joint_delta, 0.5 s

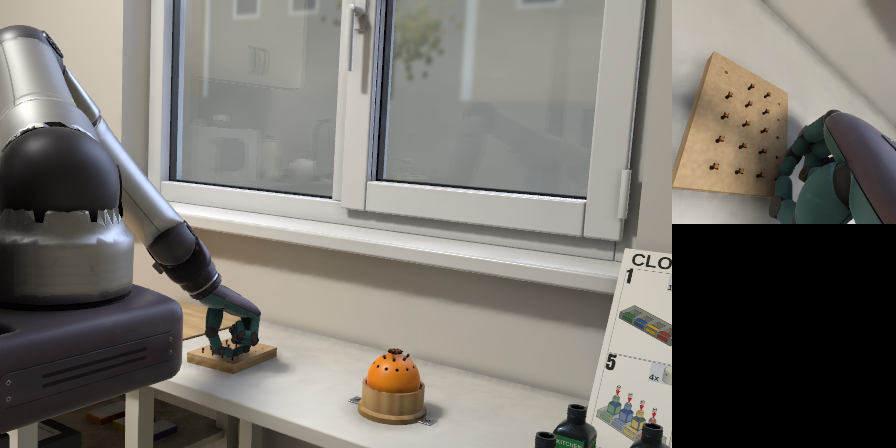R joints -63 67 -41 95 -1 15 64, 544 199 21, -6 -16 -99, 95 -31 0, 0, tips 17 38 106, 19 53 108, 7 44 69, -10 40 62, -21 40 55. Torso joints 692. Base. Camera -366 -612 410, 82 56 -12, 56 -82 5

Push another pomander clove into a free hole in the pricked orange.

R499489497502497511496500t500503499i500497499m500500499r500501498l500501499 B500500500
